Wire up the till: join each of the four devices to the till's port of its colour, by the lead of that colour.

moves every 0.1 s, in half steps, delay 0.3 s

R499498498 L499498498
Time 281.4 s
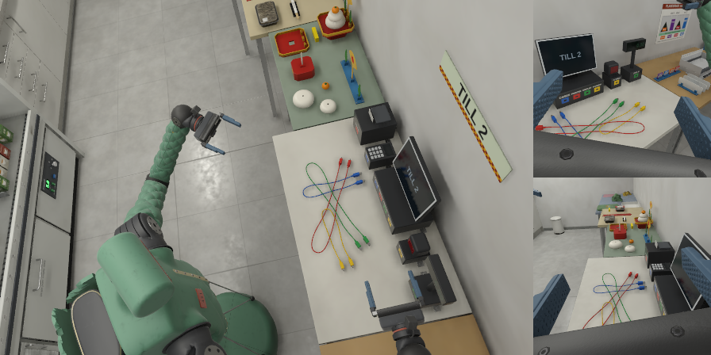C562 R551783310485510598597481517110e512883206 L432791440587511452451515414110e316888450

hold
Re495500504 Le502498495
R497498497e490496502 L497498497e500496489
Re486494502 Le498494481
R497500497e483492501 L497500497e497494479
Re478490501 Le496490476
Re477488502 Le496488471
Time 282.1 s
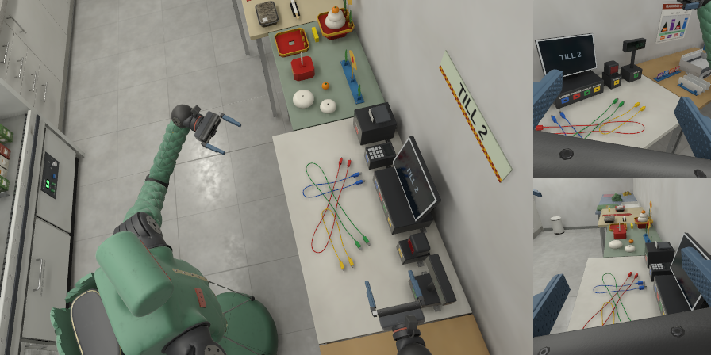C562 R551783310485510598597481517110e511882206 L432791440587511452451515414110e315888449

Re475486502 Le495486469
Re474484501 Le495484469
Re476484500 Le496482471
Re477484502 Le494482472
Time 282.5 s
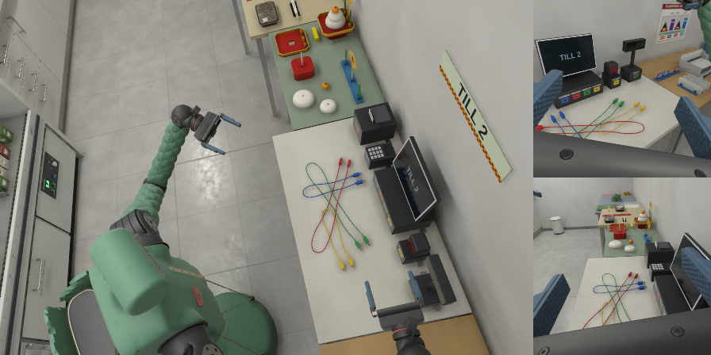C562 R551783310485510598597481517110e505879206 L432791440587511452451515414110e314886441

Re479484503 Le496482476
R499496498e484484503 Le497484479
Re488488503 L497496499e500486485
Le500488491
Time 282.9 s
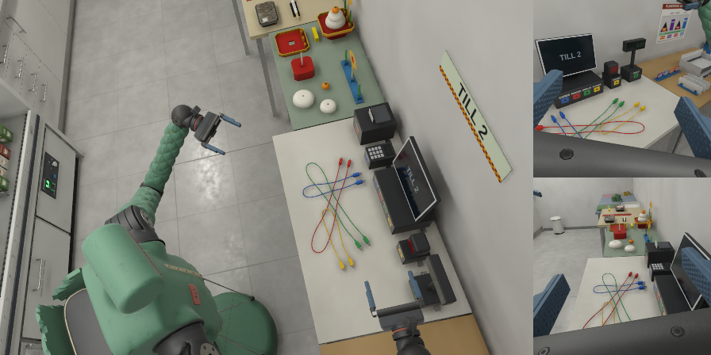C562 R551783310485510598597481517110e499876205 L432791440587511452451515414110e312882434

hold
hold
hold
hold
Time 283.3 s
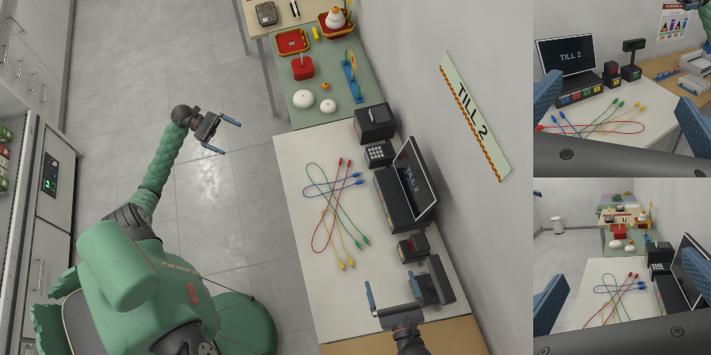C562 R551783310485510598597481517110e497874205 L432791440587511452451515414110e311881431

hold
B501501499
B503507494
B506517486
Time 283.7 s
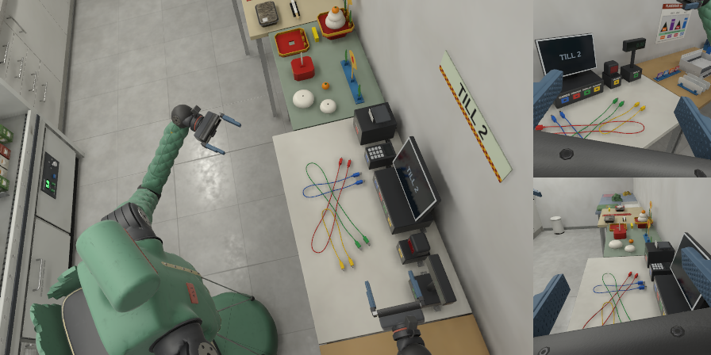C562 R551783310485510598597481517110e497874205 L432791440587511452451515414110e311881431

B510528478
B513536471
B517544464
B519550459
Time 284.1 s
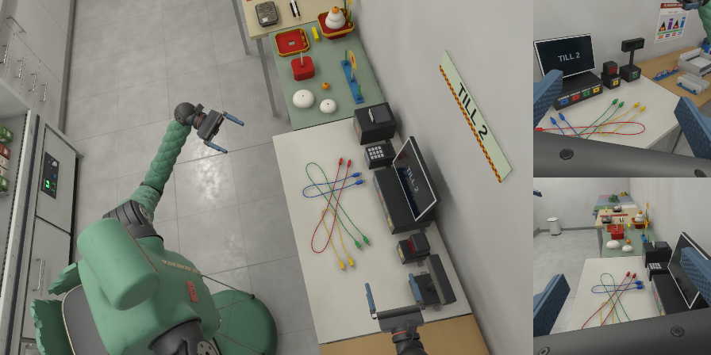C562 R551783308488509599597481514110e494874206 L435790442586511449448515416110e313881436

B521554456
B523557453
B523557453
B522557453
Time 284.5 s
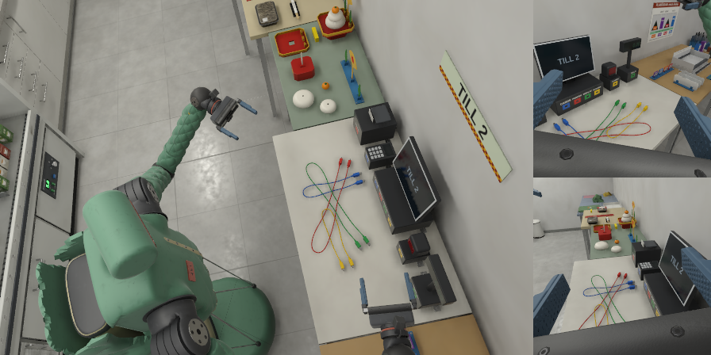C562 R547783310500510600598481502110e478874215 L450791457578511439438515423110e329881467

L497498499 B520552457
B519548461
B516541466
B512533472
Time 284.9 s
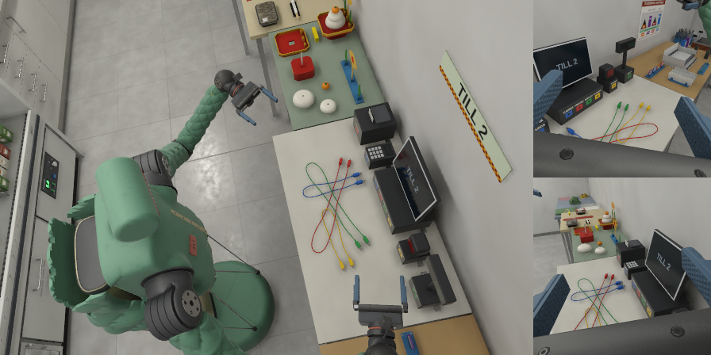C562 R545783311512510599598481490110e466874222 L465791468571511430429515431110e344881489

B509524480
B505514489
hold
hold
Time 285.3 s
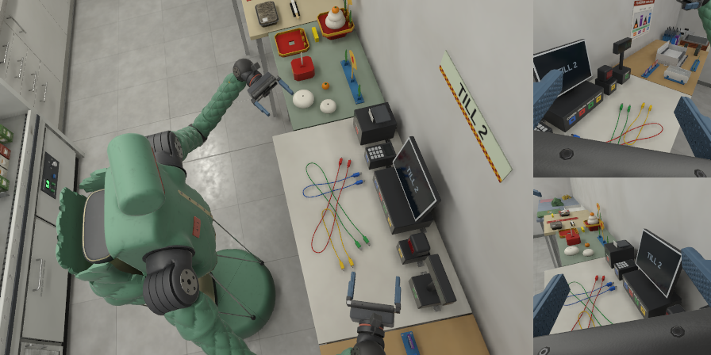C562 R542783311522510597596481480110e453874233 L479791476563511423423515438110e363881512

hold
hold
hold
hold
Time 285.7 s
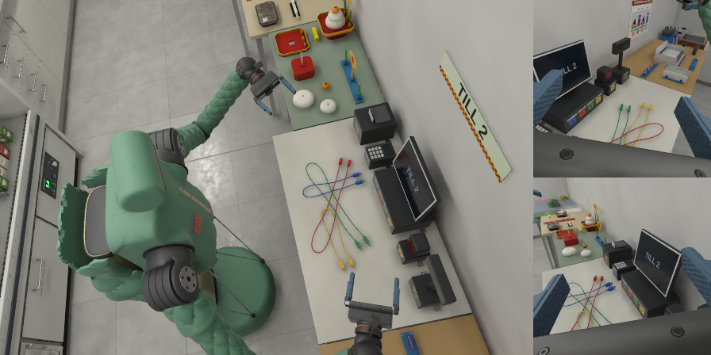C562 R542783310522510597596481480110e452874233 L479790475563511423422515439110e364881513

hold
hold
hold
hold
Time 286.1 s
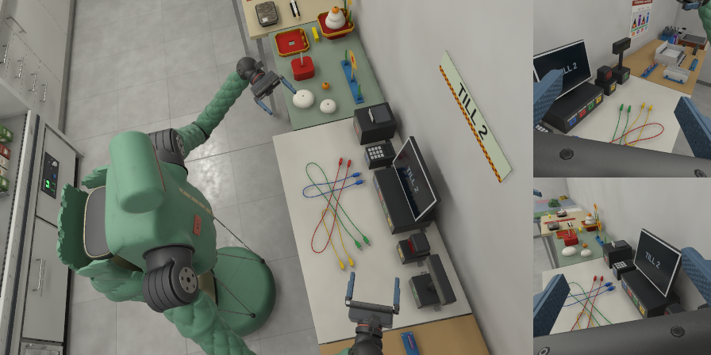C562 R542783311522510597596481480110e453874233 L480791476563511423422515439110e364881513

R498512516496494495460
R500528539489488490460
R500546564483482486460
R500558579479478481460
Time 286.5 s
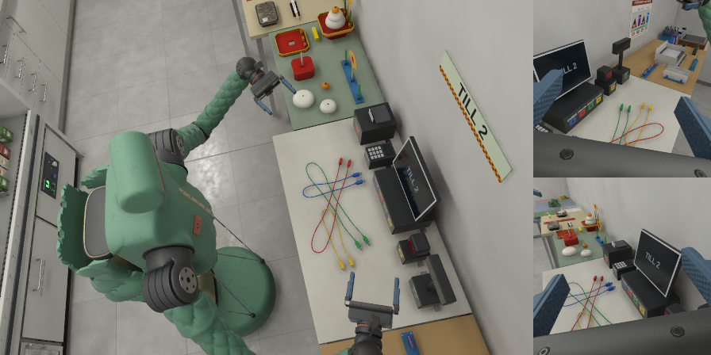C562 R542784312521511597596480481110e453874234 L479791476563511423422515439110e364881513

R502566584475476478460e535498530
R502566584475476478460
R500568585475474478460
R500568585475474478500
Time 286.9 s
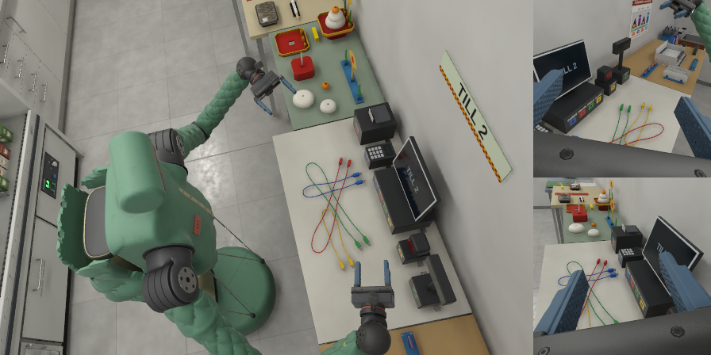C562 R543796328508523597594466500069e459873238 L480791476563511423422515439110e364881513

R502568584475476478500
R503564582475476478500e547490543
R502566580475474478500e550490548
R504566579475474478500e547488547
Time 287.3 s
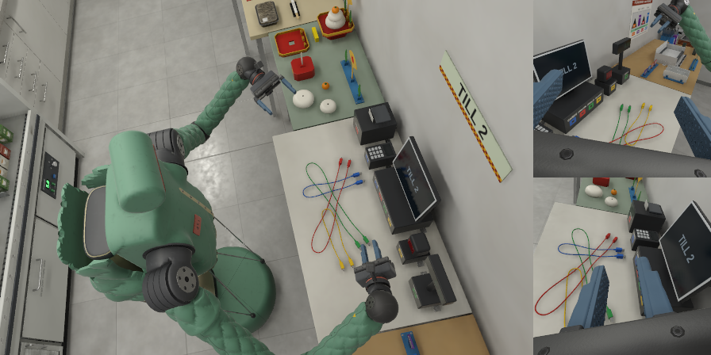C562 R544809344497538592587455522029e465872242 L479791476563511423422515439110e364881512

R505568581475476478500e548486549
R506566583475476478500e549484551
R504566579475476478500e548484553
R506564578477476477500e547484556
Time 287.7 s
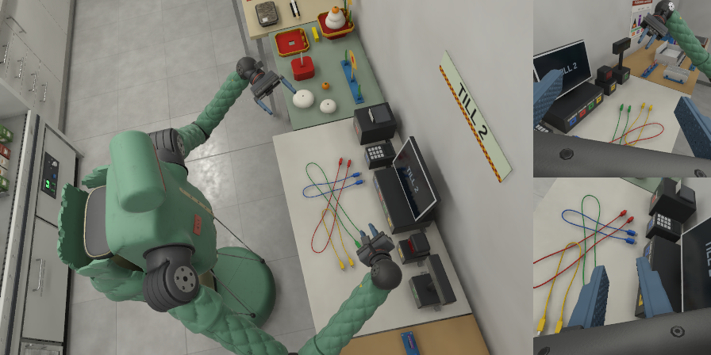C562 R545824362487556582572449546029e474870251 L479791476563511423422515439110e364881513

R507566580477474477500e546482560
R506564578475474478500e545480563
R508564577475476478500e545478568
R508564577477476477500e541480569
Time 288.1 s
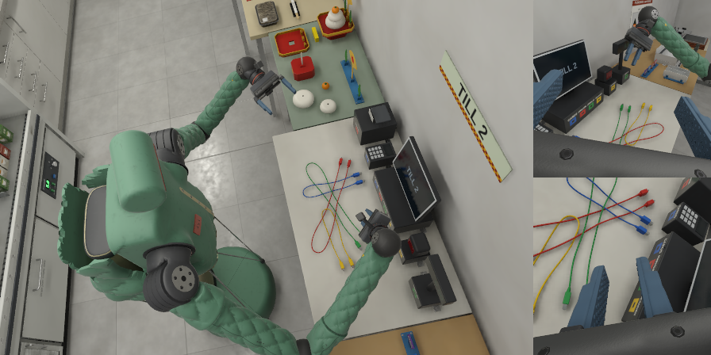C562 R547841382483573566551449569029e486866264 L479791476563511423422515439110e364881513

R509564579477476477500e540478572
R508564577474476476500e540476576
R509562579474476476500e537474580
R509564581477474477500e535474585
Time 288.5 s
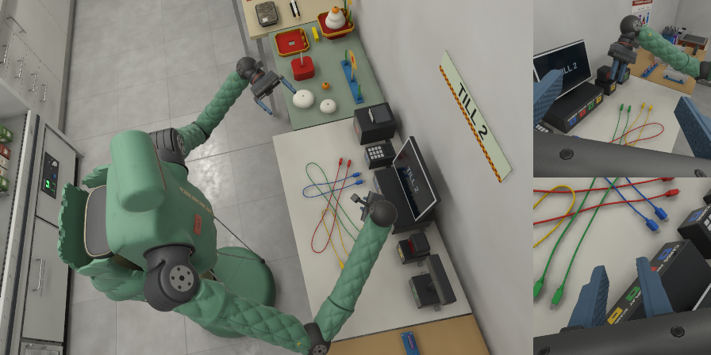C562 R549854398485585551532456584029e492863274 L479791476563511423422515439110e364881513

R510562578477474477500e531472585
R510562577475476478500e528472588
R512560578477476477500e526470594
R511562580477474477500e521472598
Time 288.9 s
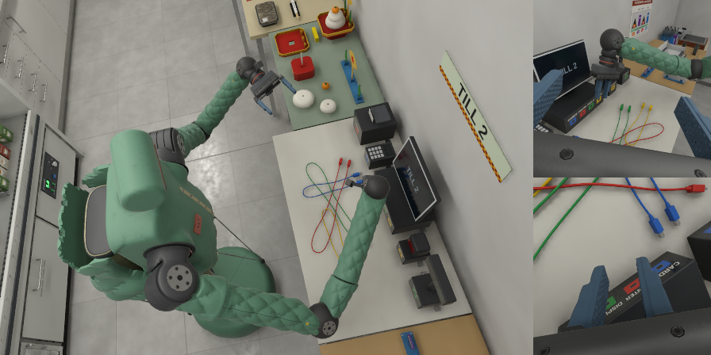C562 R552870417492595529506471596029e502856293 L479791476563511423422515439110e364881513

R512558576477476477500e518470599
R511554574478476479500e513470599
R508538553485482485500e505478576
R503524536491488489500
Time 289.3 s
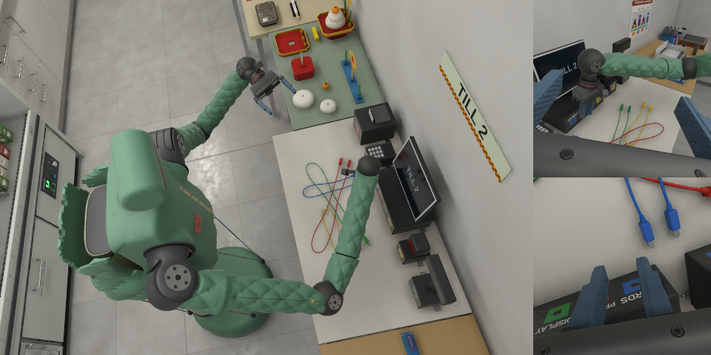C562 R555884434504599511485490598029e506850312 L479791476563511423422515439110e364881513

R501508513495496493500
hold
hold
hold
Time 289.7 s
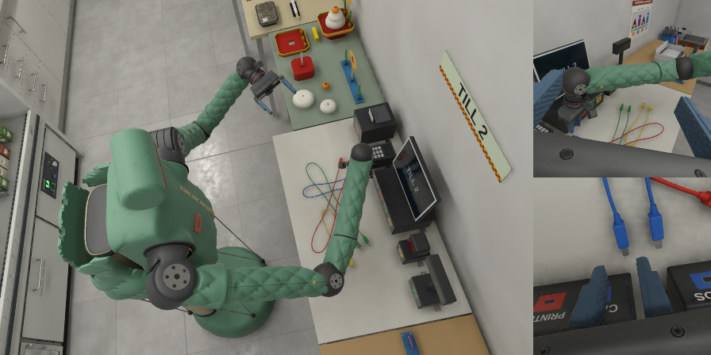C562 R557890443512599503475500597029e507847322 L479791476563511423422515439110e364880513

hold
hold
R497494497
hold
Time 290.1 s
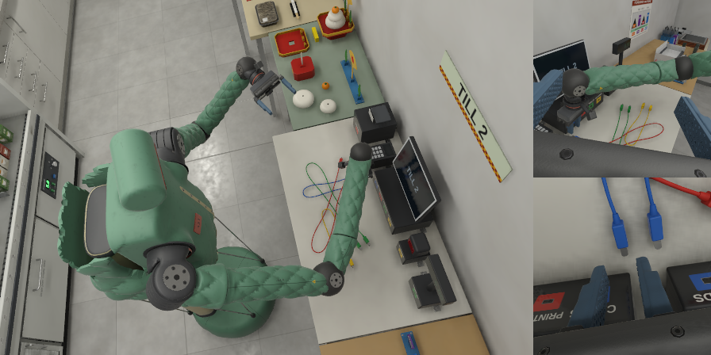C562 R557890443512599503475500597029e508847322 L479791476563511423422515439110e364880513

hold
hold
hold
R497514499502500499500
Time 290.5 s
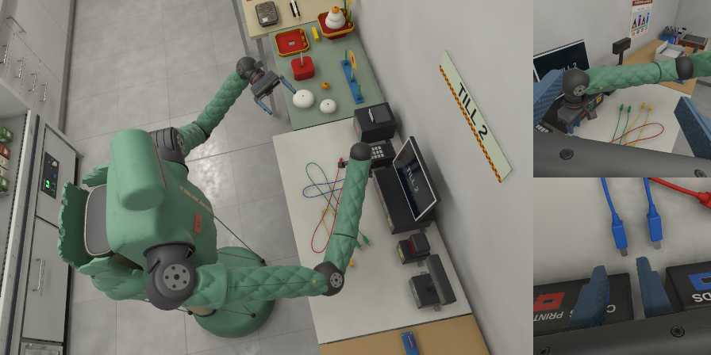C562 R557890443512599503475500597029e508847322 L479791476563511423422515439110e364880513

R498532501
R498542501
R501538502
R500534500e488516518
R499530498
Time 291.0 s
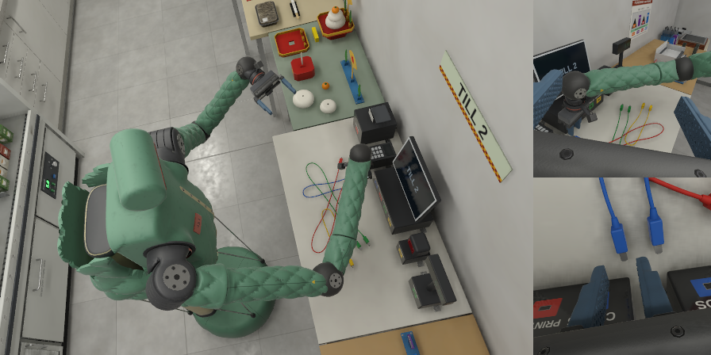C562 R557895443512599503475500597029e506849322 L479791476563511423422515439110e364880513

R497518497
R499506498
hold
R499498498
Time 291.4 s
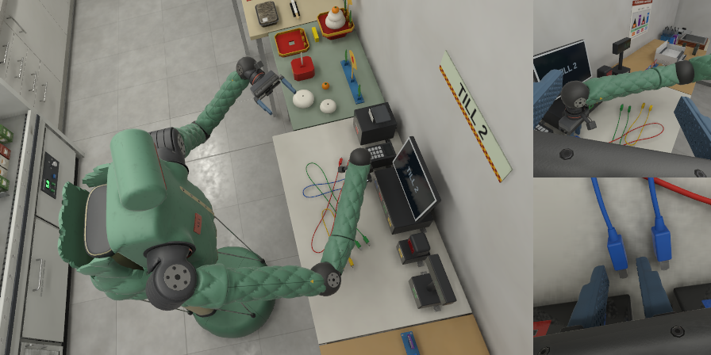C562 R557902443512599503475500597029e505851323 L479791476563511423422515439110e364881513

R497498499500500500471
hold
hold
hold
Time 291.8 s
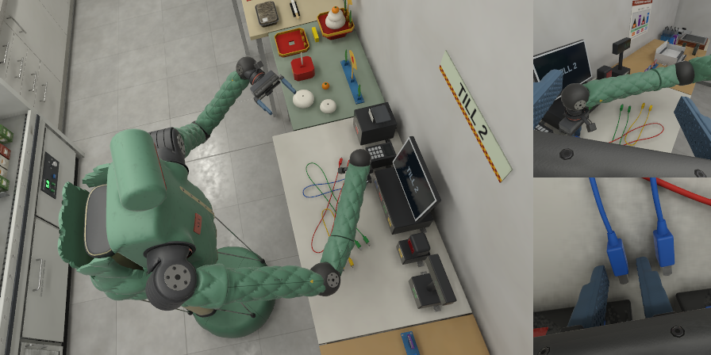C562 R557903444512599503475500597029e505851323 L479791476563511423422515439110e364881513

hold
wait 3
R498472496 L509516490496496506460
R494448496504500500500 L521538482493490514460
R481438495518502507500 L534560472488482523460
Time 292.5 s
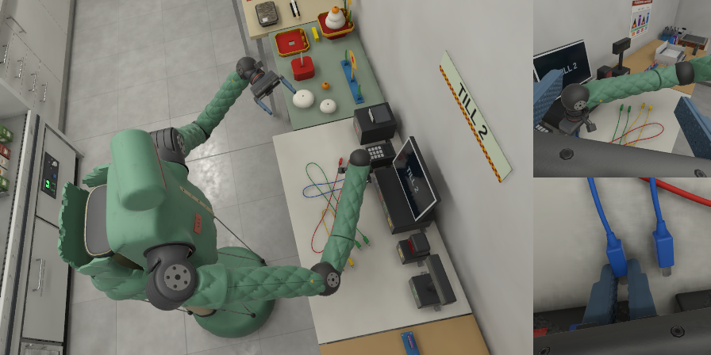C562 R557904444512599503475500597012e505851323 L479791476563511423422515439110e364881513

R464448494534504513500e481534458 L542576466484478529460
R458460490544506516500e467556445 L548586461483476531460
R455470492548506516500e457564442 L550590460482476534500
R456478493549506518500e452564445 L547590464482476534500e498518477
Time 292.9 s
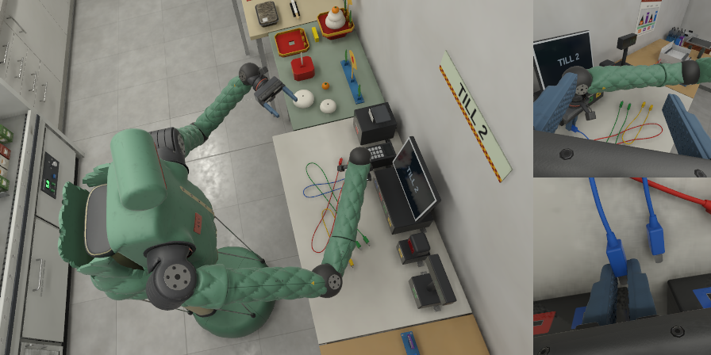C562 R554894443509599512476491597012e504853316 L485801472568514428427501431063e358883509

R456478493549506518500e444566448 L548594466482476534500e507522471
R456476493548504516500e440564454 L547590464484476533500e517524469
R457476493547504517500e438562459 L547592464482476534500e525528463
R468480492537504514500 L547590462482476534500e533534455
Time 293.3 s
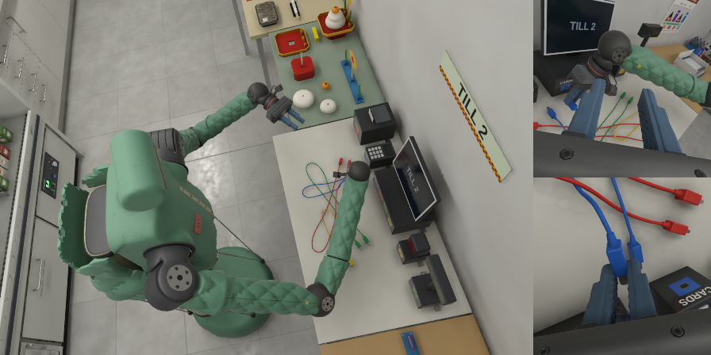C562 R546889442501591541482460590012e497863306 L495818465574522437441478422034e356885506

R478484494526504510500 L547592462484476533500
R488490499 L547588464484476533500
R495496498504500500500 L546590465484476533500
R497498499 L547594462482474534500
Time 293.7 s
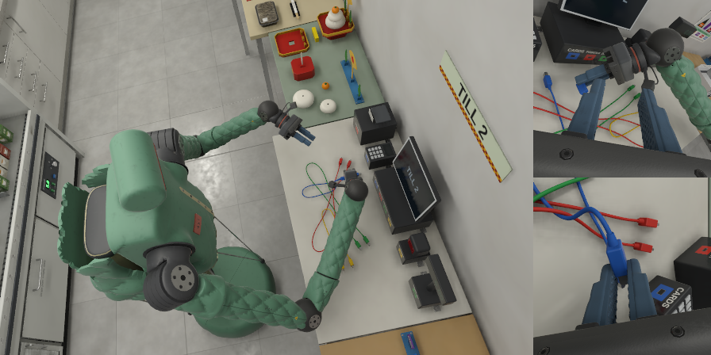C562 R538884441493574567491433573012e485876296 L505838458578533447463455419034e359892497

L545590463484476533500
L542586462483478531500e548532426
L537578466484478529500e545528428
L529562472488482523500e539520444
